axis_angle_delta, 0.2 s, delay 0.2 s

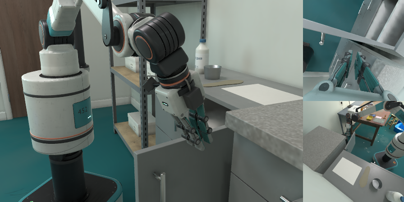R 759 -368 181, 23 37 -90, 48 76 43, 14. Camera 891 -924 443, -39 87 -30, 91 40 -2

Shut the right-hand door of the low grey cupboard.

position: -1.2 -2.7 -4.7; rotation: -0.23 0.04 -0.97 2.4
